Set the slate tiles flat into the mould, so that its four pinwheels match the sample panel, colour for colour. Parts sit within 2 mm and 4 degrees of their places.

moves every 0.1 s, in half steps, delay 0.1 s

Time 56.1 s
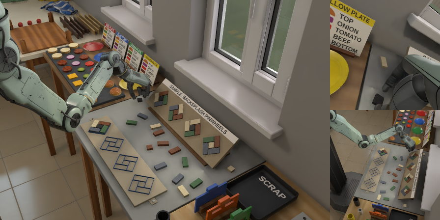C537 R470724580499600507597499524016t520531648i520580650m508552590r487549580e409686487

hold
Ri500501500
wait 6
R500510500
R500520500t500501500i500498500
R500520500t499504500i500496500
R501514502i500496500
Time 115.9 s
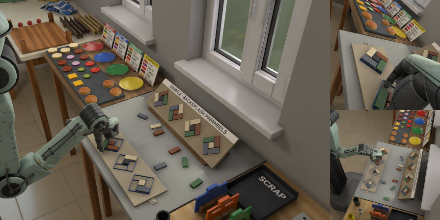C537 R441725497496600501521500598033t519520649i519592650m508553587r487549578e374708432

Rm500500502r500500502
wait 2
R500482500
R501466504500502500500t500498500i500502500
R502468527500508497500t500494500i500506500
R503476553500512497500t500491500i500509500
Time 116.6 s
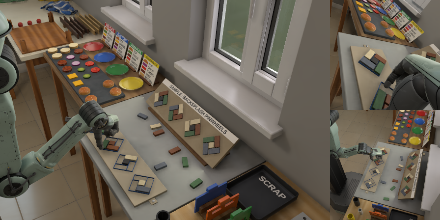C537 R441720498497600501523500597035t519519649i519593650m508553589r487549580e377709433

R505488573499516496500t500490500i500510500
R507496581498520494500t500489500i500510500
R508500588498520494500t500489500i500511500
R510500594500522494500t500489500i500511500
R514500602499524493500
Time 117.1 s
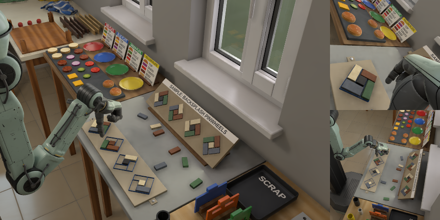C537 R443718519501600498539501592060t519502649i519611650m508553589r487549580e389710440

R518500609498526491500
R522500614498528491500
R526502612498528494500
R530500611496526493500
R536500609496526493500
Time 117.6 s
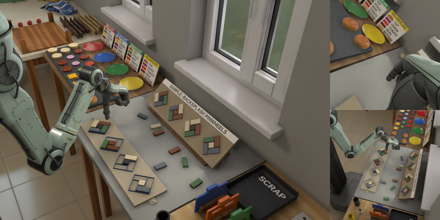C537 R449718550506600493561501579068t519496649i519616650m508553589r487549580e400706464

R541500608496528493500
R546500598496526493500
R550500589496524493500
R554500578498522494500
R558500569498520494500
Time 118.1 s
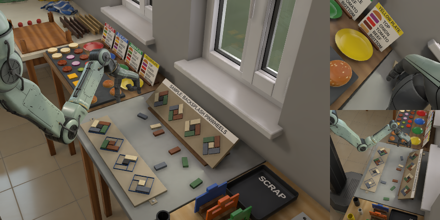C537 R461718577510599486579501562068t519496649i519616650m508553589r487549580e407693491

R561502561496520495500
R563502548497520497500
R567502540497518497500
R566502533496516495500
R564506524497516497500
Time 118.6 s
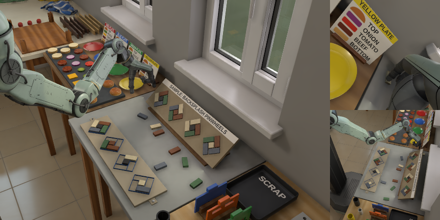C537 R478718591509598480589501546068t519496649i519616650m508553589r487549580e416676508

R563514514497514497500
R562518510497514497500
R555522505497512497500
R545524500499510498500
R529518496
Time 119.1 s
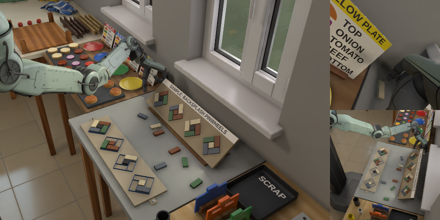C537 R493722595509597475594500534068t519496649i519616650m508553589r487549580e425660518

R513508497500502500500
hold
hold
R500508497
R499518496502500499500
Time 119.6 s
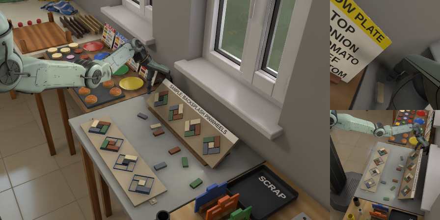C537 R495724595508597475595500532068t519496649i519616650m508553589r487549580e426659518

R500518497
R499512498
R495506497
R486504493
R478500493
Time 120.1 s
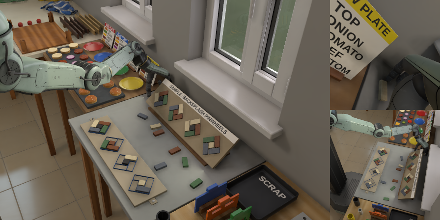C537 R494728594509597476595500532068t519496649i519616650m508553589r487549580e425662517

R474498491
R472500490
R470500489
R471500491
R472500490
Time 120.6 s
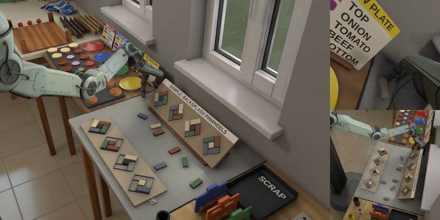C537 R487727592509597476595499532069t519496649i519616650m508553589r487549580e419671512

R472502490
R474498491
R485486495
R497474500
R503482500
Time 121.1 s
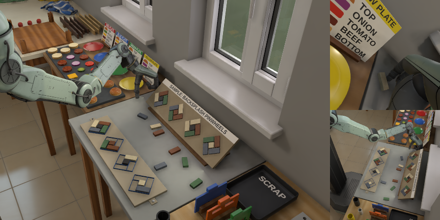C537 R481725590509597476595499533069t519496649i519616650m508553589r487549580e416675510

R503494500
hold
hold
R504480502504486502500t500502500i500497500
R511460504508472503500t500505500i500493500
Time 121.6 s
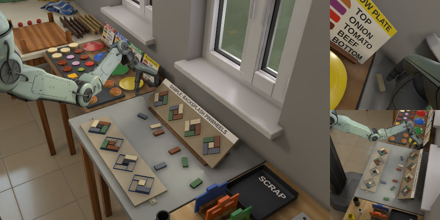C537 R481723590509597476594500534068t519497649i519616650m508553589r487549580e417675509

R518464506511458506500t500508500i500491500
R522478507514448509500t500510500i500490500
R525490507515444511500t500511500i500490500
R525498510516444512500t500511500i500490500
R523512509513448512500t500511500i500494500
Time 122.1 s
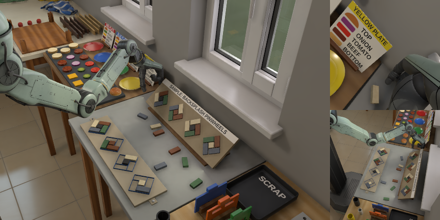C537 R487716593509599492570500572047t520510649i519600650m508553589r487549580e424681499

R521524509509456513500t500503500i500495500
R517532507508466512500t500502500i500496500
R512534505507478508500t500499500i500499500
R506524500504490505500t500504500i501496500m500500498r500500498
R500508500501496502500t500501500i500499500m500500501r499500500
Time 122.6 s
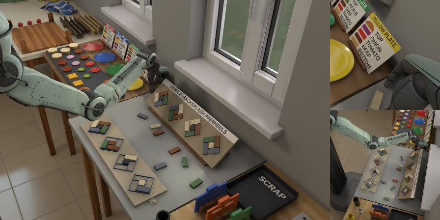C537 R491723595501600500543499590037t520517649i519594650m508553589r487549580e431679497

Rr500500501
Rt500501500r500500501
hold
hold
R500510500
R500520500t500502500i500499500
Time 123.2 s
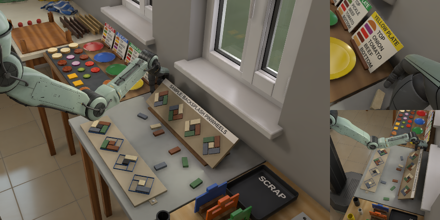C537 R491725595501600501542499591034t519519649i520593650m508553590r487549580e431679497

R500520500t500505500i500496500
R500514500t500504500i500497500m500500499r500500499
Rt500501500i500500501r500499500
R499502498500498500500i500501500r500500501
Rt500504499i500496499m500500499r500500499
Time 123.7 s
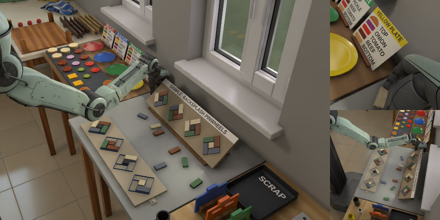C537 R491727595501600501541499591029t520523649i520591650m508553589r487548580e431679497

Rt500505499i500494499m500500496r500500497
Rr500500496
Rm500500496r500500496
Rt500504500m500500496r500500497
Ri501496500m500500496r500501497
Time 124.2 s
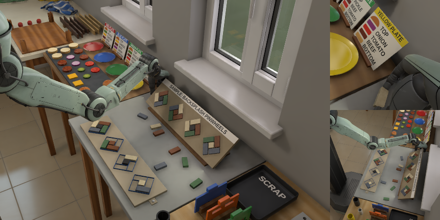C537 R491728595500600501541499591026t520525648i519588650m508553583r487548575e431679497

hold
Rt500505500r500501498
hold
R500500500
R501486502t500505499i500495499m500500499
R496468498
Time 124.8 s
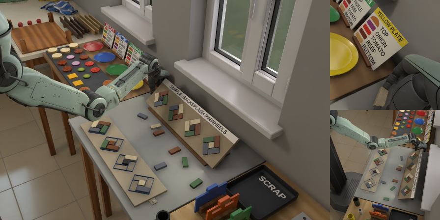C537 R491727595500600500541500591025t520525649i520587650m508553581r487550572e431679497

R478454484
R457452466500498500500
R447458448497496500500
R444464435496494498500
R444474424496494501500
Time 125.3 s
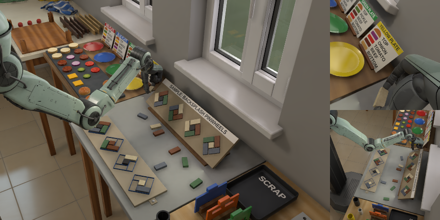C537 R480715584502600500539499592025t519525649i519587650m508553580r487550572e424688489

R445486410496494501500
R450496397494494500500
R458502391494494500500
R465502387494494500500
R470502386494494500500
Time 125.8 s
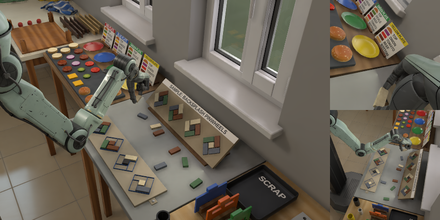C537 R467713556504600498534501594025t519525649i519587650m508553580r487550572e414701471

R474500385494494500500
R478500384494494500500
R481502384494492500500
R484502384494492500500
R487500381494494500500
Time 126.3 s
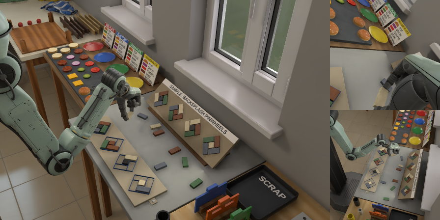C537 R461713524506600495528503596025t519525649i519587650m508553580r487550572e403707452

R490500382494494500500
R491502383494494500500
R494502383494494500500
R495506388494494500500
R495520396494496500500
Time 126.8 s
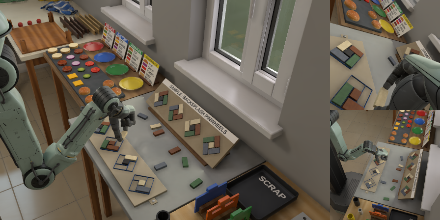C537 R459713492507599493523505597025t519525649i519587650m508553580r487550572e392709440

R496532413494496500500
R499536438496496498500
R501530462
R501516483
hold
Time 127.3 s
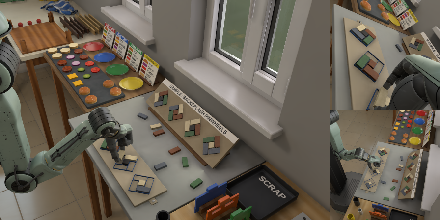C537 R459721477508599491521507598025t519525649i519587650m508553580r487550572e382709438

R500500500497500500500
hold
hold
R501506502
R501514502
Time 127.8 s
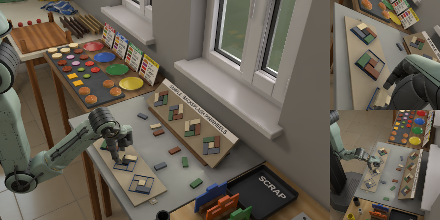C537 R459721477509599490521508597025t519525649i519587650m508553580r487550572e382709438

R500514500
R500508500
R497506503
R495504504501500502500t500504500i501496500
R500506500509500508500t500501500i500499500
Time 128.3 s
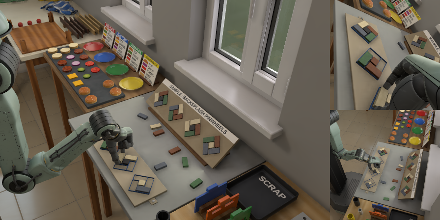C537 R458724477508599490521508597026t519525649i519587650m508553580r487550572e381709437

R506508495517500514500t500500499i500501500
R506504495512500511500t500500499
Rt500499500i500501500
Ri500501500
R498500501t500497501i500503500
